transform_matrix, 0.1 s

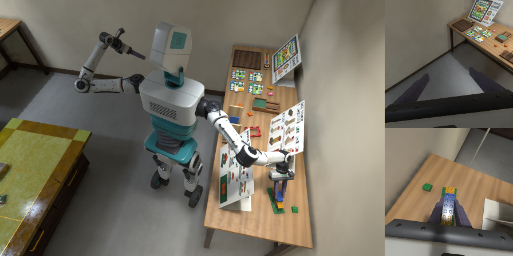R -60 -739 74, -46 -27 -84, -51 86 0, 31. L 296 420 450, 65 -20 -73, -27 -96 2, 128. Base. Camera -743 -507 1391, 54 27 -80, 45 -90 0
right matrix: -0.726 -0.511 -0.460 -0.060 -0.432 0.859 -0.274 -0.739 0.535 0.000 -0.845 0.074; gripper: 0.031
left matrix: 0.707 -0.272 0.653 0.296 -0.189 -0.962 -0.197 0.420 0.682 0.016 -0.731 0.450; gripper: 0.128
base: 0.000 0.000 0.000

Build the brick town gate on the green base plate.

right matrix: -0.728 -0.512 -0.456 -0.060 -0.434 0.859 -0.272 -0.739 0.531 0.000 -0.847 0.062; gripper: 0.021
left matrix: 0.707 -0.272 0.653 0.296 -0.190 -0.962 -0.196 0.419 0.682 0.014 -0.731 0.451
